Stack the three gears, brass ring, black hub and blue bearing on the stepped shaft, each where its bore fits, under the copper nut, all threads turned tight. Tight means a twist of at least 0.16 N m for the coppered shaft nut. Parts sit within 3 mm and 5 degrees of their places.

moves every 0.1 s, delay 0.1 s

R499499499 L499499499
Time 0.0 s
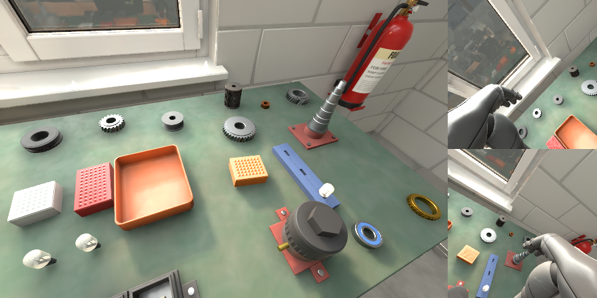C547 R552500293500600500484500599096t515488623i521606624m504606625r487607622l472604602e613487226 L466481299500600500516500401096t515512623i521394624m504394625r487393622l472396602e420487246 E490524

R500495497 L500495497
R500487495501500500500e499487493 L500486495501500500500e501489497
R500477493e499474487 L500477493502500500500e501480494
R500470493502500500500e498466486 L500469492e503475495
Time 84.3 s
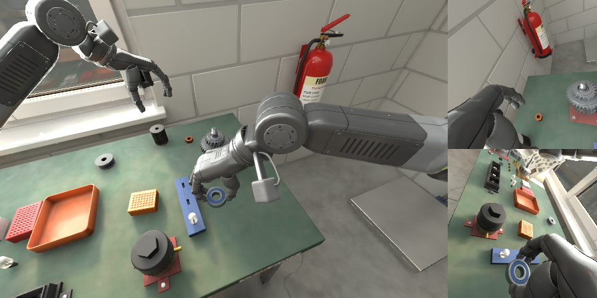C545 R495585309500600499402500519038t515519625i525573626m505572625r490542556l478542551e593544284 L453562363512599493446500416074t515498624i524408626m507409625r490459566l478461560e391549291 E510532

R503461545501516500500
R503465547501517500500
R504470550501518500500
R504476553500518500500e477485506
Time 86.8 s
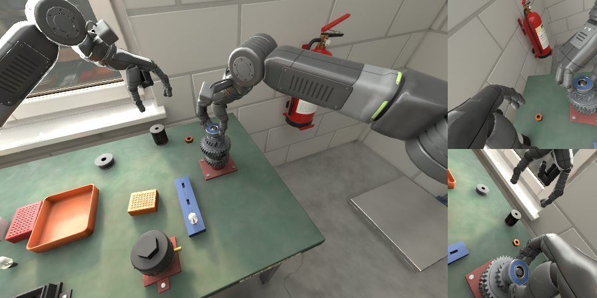C545 R492580351500600500426500567038t515519624i525573626m506573625r490543556l478542551e575538290 L453561363512599493446501416074t515498624i524408626m507409625r490459566l478461560e391549291 E510532

R501506499
hold
hold
hold
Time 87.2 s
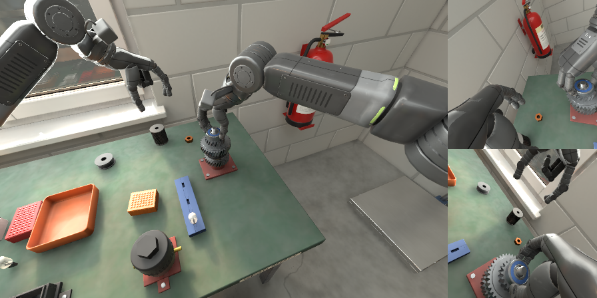C545 R492582351500600500426500567038t515520624i525573626m507573625r490543556l478542551e575539290 L453561363512599493446501416074t515498624i524408626m507409625r490459566l478461560e391549291 E510532

Rt503530491i497484496m499486495
Rt501510498i499495499m500495499
Rt500499500i500501500m500501500
Rt500499500i500501500
Rt500499500i500502500m500502500
Rt500499500i500502500m500502500
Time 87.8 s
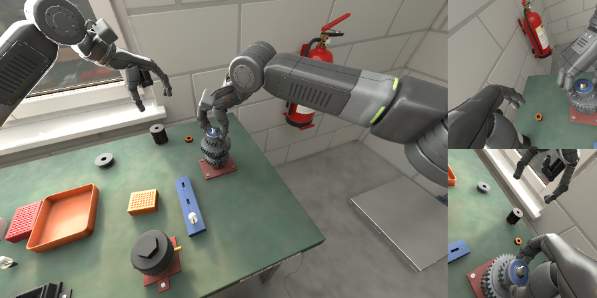C545 R492582351500600500426500567044t515517624i525575626m507575626r490543556l478542551e575539290 L453561363512599493446500416074t515498624i524408626m507409625r490459566l478461560e391549291 E510532

Rt500495500i500505500m500506500r500499501l500499501
R500499499t500490500i499510500m500510500r500499502
Rm499509500r500498506l501498505
Rt500495500r500499504l501499504
Rr500498504
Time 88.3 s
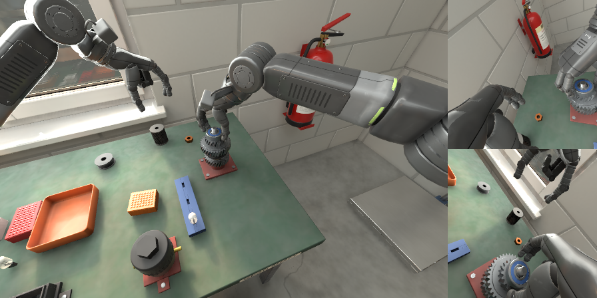C545 R492582351500600500426500567062t515508624i524585626m507585626r490541559l478540554e575539290 L453561362512599493446501416074t515498624i524408626m507409625r490459566l478461560e391549291 E510532

Rr500499505l501499503 Lm500501500
Lt500503500i498496500m499514497
Rr500501503l501499503 Lt500508500i495491500m498532483
Rr500500502l500500502 Lt500512499i493488498m499544461
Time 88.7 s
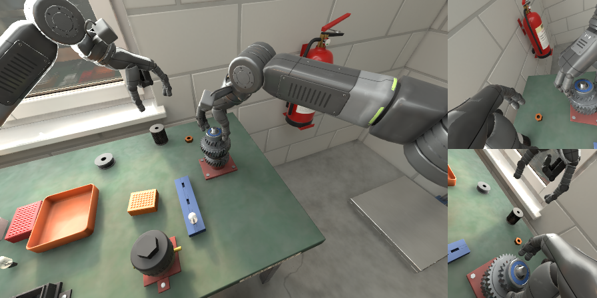C545 R492582351500600500426500567063t515507624i524586626m506586626r490540565l479539558e575539290 L453561362512599493446501416073t515499624i523406626m506417624r490459566l478461560e391549291 E510532

Rr500500501 Lt500511499i493491498m501532456
Li496495498m501515468
hold
Lm500501495
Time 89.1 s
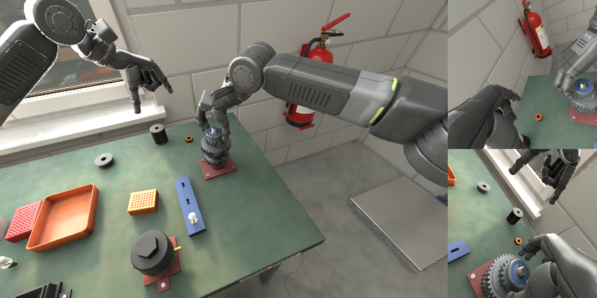C545 R492582351500600500426500567063t515507624i524586626m506586626r490540566l479539559e575539290 L453561362512599493446501416071t515512623i515395624m506456578r490459566l478461560e391549291 E510532

hold
hold
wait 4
R502490499 L503506504500502501500t500491501i500505500
R506481498 L506515509501503502500t500486501i500511500
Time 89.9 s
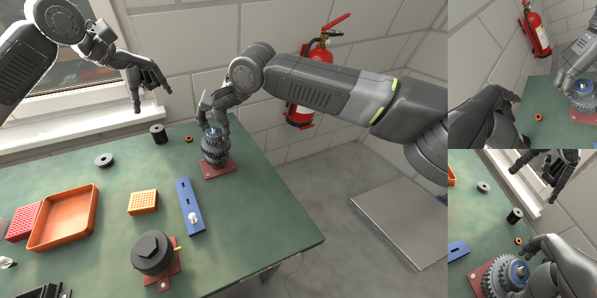C545 R492581351500600500426500567063t515507624i524586626m506586626r490540566l479539559e575538290 L453562363511599493446500416067t515510624i515399625m506456575r490459566l478461560e392549291 E510532

R518476497 L510527516502505503500t500485501i500511500
R532477495 L513535521503507503500t500488500
R545480495e532493488 L515541524503509504500t500488500i500507499
R551484494e536495485 L516544525504509504500t500487500i500511500
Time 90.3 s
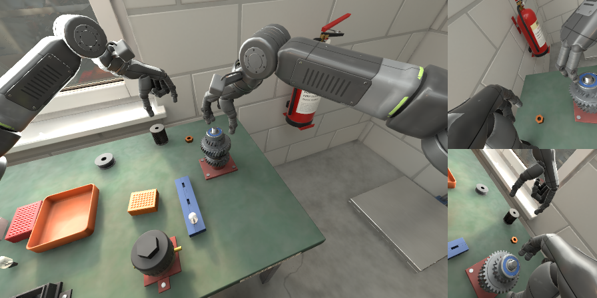C545 R501573350500600500426500567063t515507624i524586626m506586626r490540566l479539559e584535287 L457574370507600495439500421046t515494624i515410625m506456575r490459566l478461560e397554296 E510532

R553488493e536498484 L515544525504508504500t500489500i500513500
R553489493 L513545523504508504500t500496500i500505500m500500499
R552488494 L510543519503506503500t501485498i501515498m500500497r500500498l501500498
R553487494 L507542513502504502500t500499500i500503500m500500499r500500501l501500500
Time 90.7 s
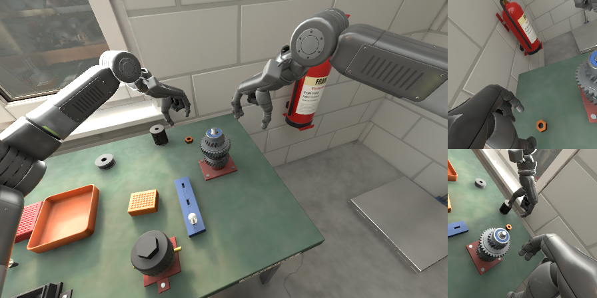C545 R525568348500600500426500567063t515507624i524586626m506586626r490540566l479539559e598536279 L462595382501600499430500429027t515482624i515424625m506456574r490459565l479461559e405561301 E510532

R553488493 L504533507502502501500t501493499i501509499r500501500
R552489493e526501480 L502523502t500505501i499496501m500500502r500500501l500500501
R550489494 L501511499501501500500
R546489494
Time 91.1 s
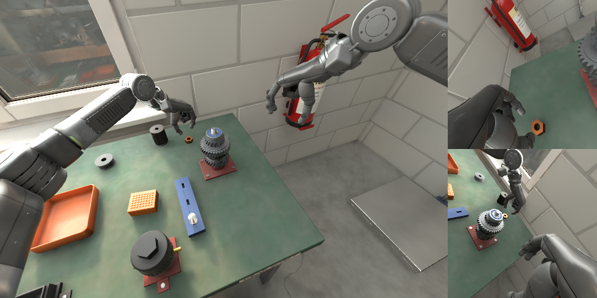C545 R546564346500600500426500567063t515507624i524586626m506586626r490540566l479539559e610536271 L463606384500600500428500431023t515480624i515426625m506457574r490460566l479461560e406566301 E510532

R535492495
R524494497
R512497498
hold
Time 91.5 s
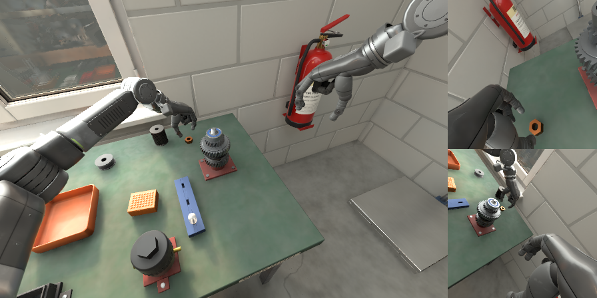C545 R557562345500600500426500567063t515507624i524586626m506586626r490540566l479539559e614538267 L463606384500600500428500431025t515481625i515425625m506456574r490459566l479461560e406566301 E510532

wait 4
L500498499
hold
hold
hold
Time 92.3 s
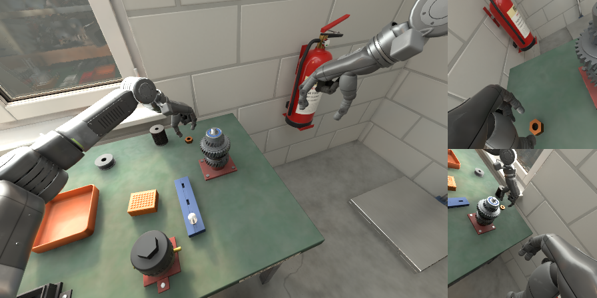C545 R557562345500600500426500567063t515507624i524586626m506586626r490540566l479539559e614537267 L463606384500600500428500431025t515481625i515425625m506456574r490459566l479461560e406566301 E510532

L499505500t500499500i500502500
L499512500
L500518500
L500519499e502506501
L500516499
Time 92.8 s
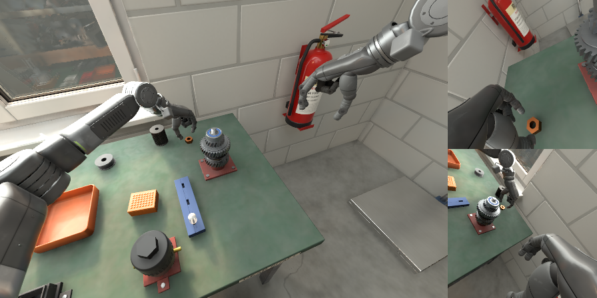C545 R557562345500600500426500567063t515507624i524586626m506586626r490540566l479539559e614538267 L463612384500600500428500431024t515480625i515427625m506456574r490459566l479461560e407569301 E510532

L500511499500500500500
L500505499
L500501499
L500499499
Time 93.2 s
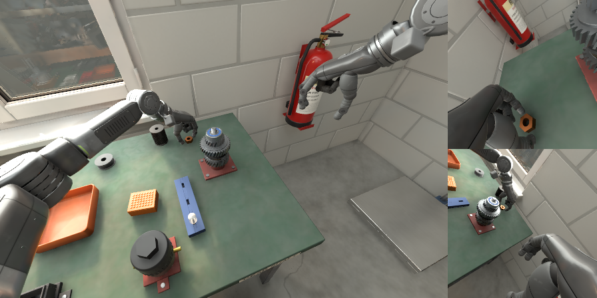C545 R557562345500600500426500567063t515507624i524586626m506586626r490540566l479539559e614537267 L463616384500600500428500431024t515480625i515427625m506456574r490459566l479461560e407570301 E510532

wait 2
Lt500494500i500505500
hold
Li500505500
Lt500495500i500505500
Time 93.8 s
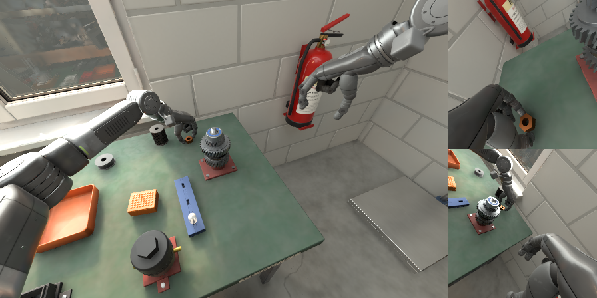C545 R557562345500600500426500567063t515507624i524586626m506586626r490540566l479539559e614537267 L463616384500600500428500431016t515475625i515431626m506456574r490459566l479461560e407570301 E510532

Lt500495500i500505500
Lt500495500i500505500
Lt500497499i500503499
Lt500492498i501508498m500500498r500500499l500500499
Lt501487496i502513496m500500497r500500497l501500497
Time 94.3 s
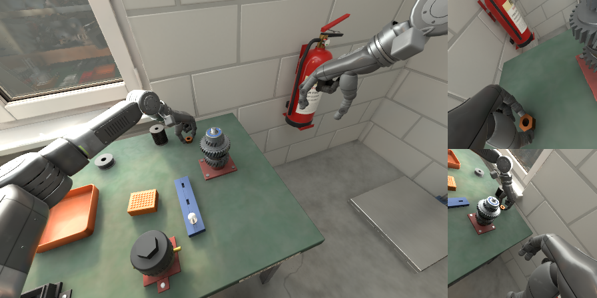C545 R557562345500600500426500567063t515507624i524586626m506586626r490540566l479539559e614537267 L463616384500600500428500431012t515472625i515433626m506456574r490459566l479461560e407570301 E510532

Lt501485496i502514496
Lt501485496i502515496m500500497r500500497
Lm500500497r500500497l501500497
Lm500500497
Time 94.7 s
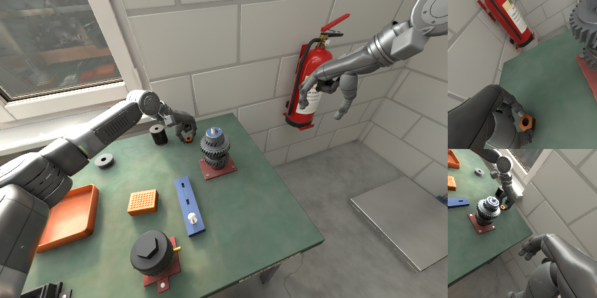C545 R557562345500600500426500567063t515507624i524586626m506586626r490540566l479539559e614537267 L463616384500600500428500431011t515471624i516435625m506456571r490460562l479461557e407570301 E510532

L500493499500499500500m500500497r500500497
L501484498500498500500m500500497r500500497l500500498
L503471495500494500500
L506459490500487500500t502485496m500500497r500499497l500499498
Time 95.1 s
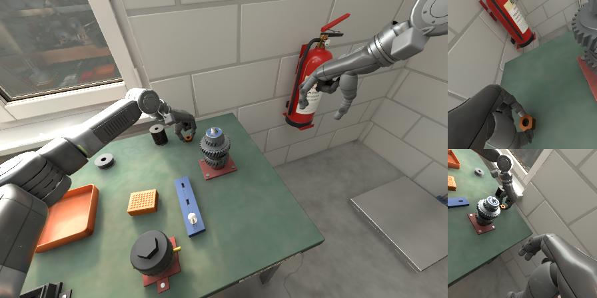C545 R557562345500600500426500567063t515507624i524586626m506586626r490540566l479539559e614537267 L463611383500600500430500428011t515471624i516435626m506456567r491460559l479461553e406567300 E510532

L509450486500479500500
L513447481500472500500m500500497l500499499
L516450477500468500500e500474503
L518454474500466500500m500499498r499499499l500499499e507474506
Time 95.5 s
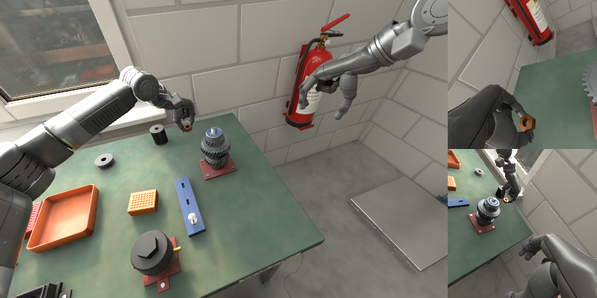C545 R557562345500600500426500567063t515507624i524586626m506586626r490540566l479539559e614537267 L467593378500600500454500411011t515471624i516435626m506456564r491459557l479460552e403558300 E510532

L520460472500465500500e514476509
L522465469500464500500
L522471468499464500500
L523476467499465500500
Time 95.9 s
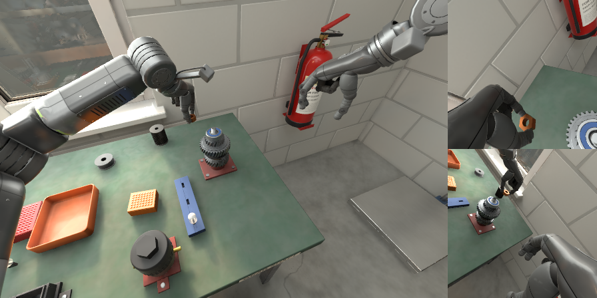C545 R557562345500600500426500567063t515507624i524586626m506586626r490540566l479539559e614537267 L476576365500600501509501400011t515471624i516435626m506455563r490458556l479459551e410549304 E510532

L524481466499466500500e539478514
L525485465499467500500e538469510
L520489470499472500500e532466505
L515494477499478500500e525473502
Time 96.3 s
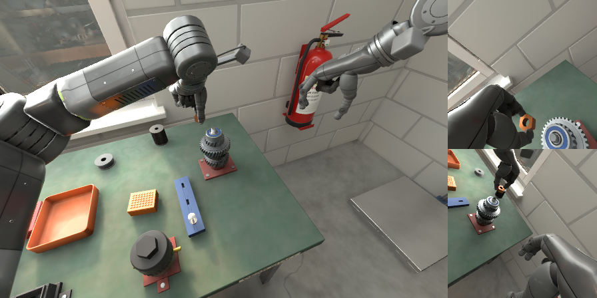C545 R557562345500600500426500567063t515507624i524586626m506586626r490540566l479539559e614537267 L484571353500600501547501412011t515471624i516435626m506455563r490458556l479459551e423538308 E510532

L509497485499486500500e518483501
L504498493
hold
L499499499499500500500
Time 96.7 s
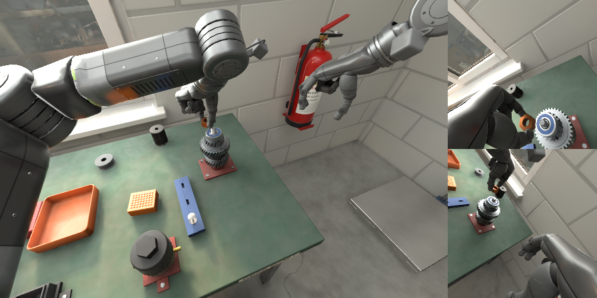C545 R557562345500600500426500567063t515507624i524586626m506586626r490540566l479539559e614537267 L488570349500600501561500421011t515471624i516435626m506455563r490458556l479459551e427534308 E510532

hold
L501500499
L506504503e507498501
L510509506e511494501
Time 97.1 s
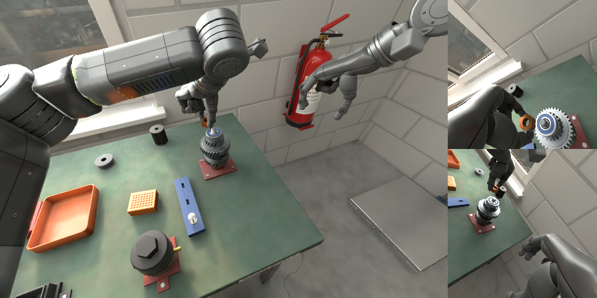C545 R557562345500600500426500567063t515507624i524586626m506586626r490540566l479539559e614537267 L488570349500600500561500421011t515471624i516435626m506455563r490458556l479459551e429534308 E510532

L509512505e508494500
L505511503e504497500
L502508500e503498500
L500507499e501496499
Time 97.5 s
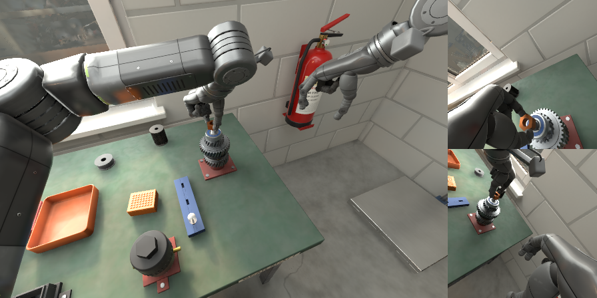C545 R557562345500600500426500567063t515507624i524586626m506586626r490540566l479539559e614537267 L491575351500600500561500421011t515471624i516435626m506455563r490458556l479459551e431532308 E510532

L499504499e501496499
L499504499500501500500e499494498
L499502499500507500500e495493497
L499500499500514500500
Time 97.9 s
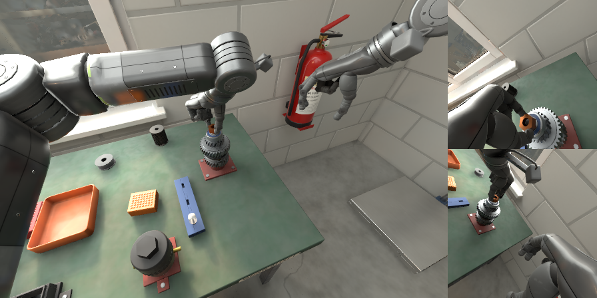C545 R557562345500600500426500567063t515507624i524586626m506586626r490540566l479539559e614538267 L491577351500600500560500420011t516471624i515435626m506455563r490458556l479459551e430529307 E510532

L499500499500524499500
L499500500500533499500e471503493
L499500500500538500500e467511493
L499500499500540500500
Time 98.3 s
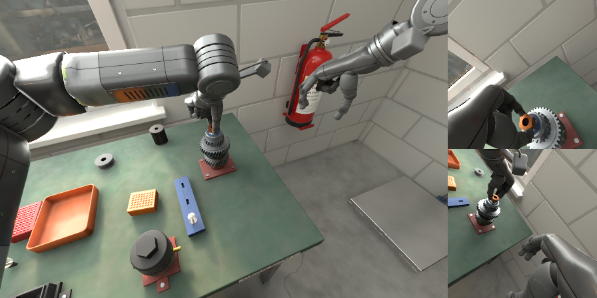C545 R557562345500600500426500567063t515507624i524586626m506586626r490540566l479539559e614537267 L491577351500600500527500404011t516471624i515434626m506455563r490458556l479459551e419530305 E510532

L500500499500539499500
L500500499500536499500
L500500499500529500500
L500500499500520500500
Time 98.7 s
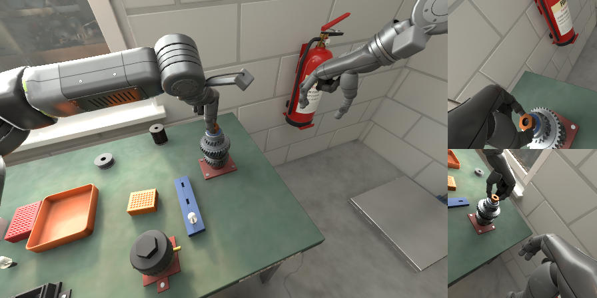C545 R557561345500600500426500567063t515507624i524586626m506586626r490540566l479539559e614537267 L491577351500600500475500403011t516471624i515434626m506455563r490458556l479459551e409536301 E510532

L500500499500510499500
hold
hold
Lt500489497i502512497r500499500l500499500
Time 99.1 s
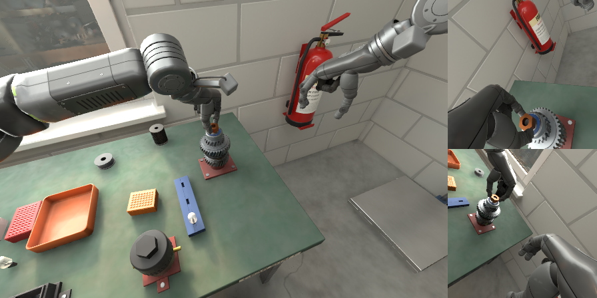C545 R557561345500600500426500567063t515507624i524586626m506586626r490540566l479539559e614537267 L491577351501600500462500407011t516471624i515434626m506455563r490458556l479459551e407537301 E510532

Lt500496499i500504499l500499500
L500500498500501501500t500501500i500499500r500501500l500501500
Lt500501500i500499500r500501500l500501500
L500500499500500500500t500502500i500499500
Lt500503500i500499500
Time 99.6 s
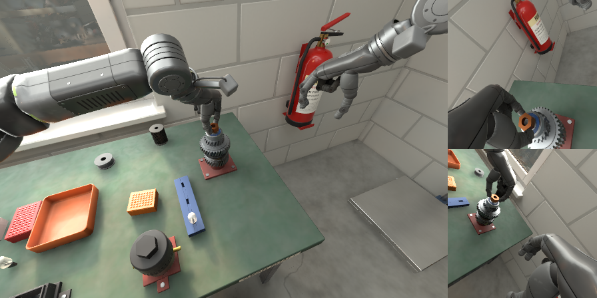C545 R557561345500600500426500567063t515507624i524586626m506586626r490540566l479539559e614537267 L491577351500600500462500408014t516472625i515432626m506455563r490459556l478459551e407537301 E510532

Lt500506500i500495500m500500502r500500501l501500501
Lt500509500i501491500m500501506r500500504l501502503
Li500493500m500502507r500501504l501501505
Lt499505500m500501507r500501507
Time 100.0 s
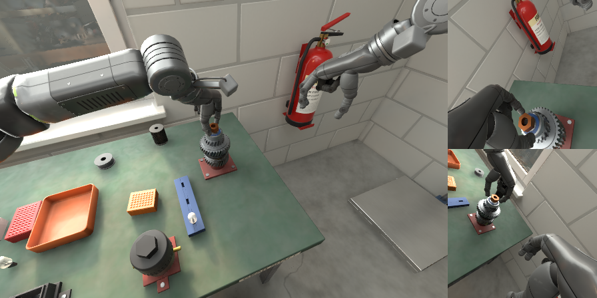C545 R557561345500600500426500567063t515507624i524586626m506586626r490540566l479539559e614537267 L491577351500600500462500408026t516481625i515424626m506457569r490459560l479461555e407537301 E510532

Lm500500506l500500502
L500499498i500501500r500500504l500500502
L500500496r500500502
L502500491500498501500m500500501r500500502l500500502e503494500
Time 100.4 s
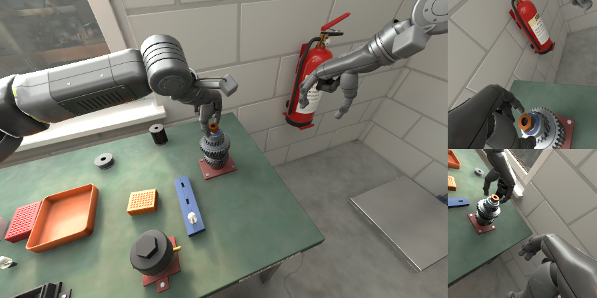C545 R557561345500600500426500567063t515507624i524586626m506586626r490540566l479539559e614537267 L491577350500600500462500408027t515483625i515424626m506456573r490460565l478461557e407537301 E510532

L507500485499495501500l500500502
L509498481500493500500
L505500480500492500500i500501499
L499500481500492500500i500504499l501500501
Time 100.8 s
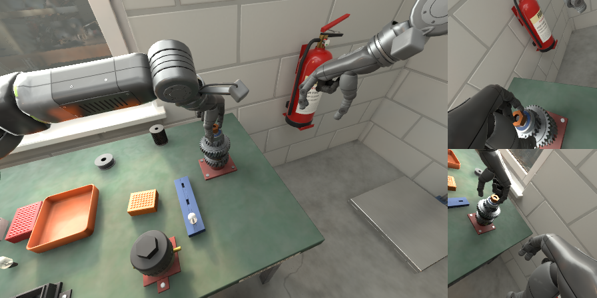C545 R557562345500600500426500567063t515507624i524586626m506586626r490540566l479539559e614537267 L494578344500600500470500405030t515483625i515420626m506457574r490460566l478461559e409535301 E510532

L492499483500492500500i500506499
L486499489500491500500i500507499
L481499496499490500500i499506499
L481500505499490500500
